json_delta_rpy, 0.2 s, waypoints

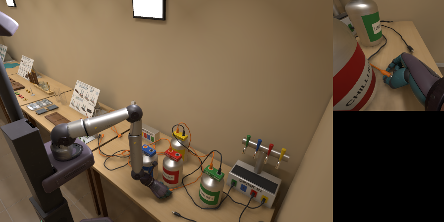R 414 -382 792, 63 -11 -77, -21 -98 -2, 3, tips 17 34 123, 17 61 124, 6 43 71, -10 40 63, -21 39 57. Base. Camera -242 -871 1809, 69 54 -49, 63 -78 1

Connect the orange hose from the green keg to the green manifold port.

{"arm": {"position": {"x": -1.3, "y": 1.6, "z": -2.0}, "rotation": {"roll": 0.3, "pitch": 0.1, "yaw": 0.0}, "grip": 0.00, "thumb": {"thumb_x": 0.4, "thumb_y": 19.5, "thumb_z": -7.5}, "index": {"index_x": 2.4, "index_y": -18.9, "index_z": -7.5}, "middle": {"middle_x": 0.0, "middle_y": 0.0, "middle_z": -2.4}, "ring": {"ring_x": -0.1, "ring_y": 0.3, "ring_z": -2.3}, "little": {"little_x": 0.0, "little_y": 0.0, "little_z": -2.0}}, "base": {"forward": -0.2, "left": 0.0, "turn_left": 0.0}}
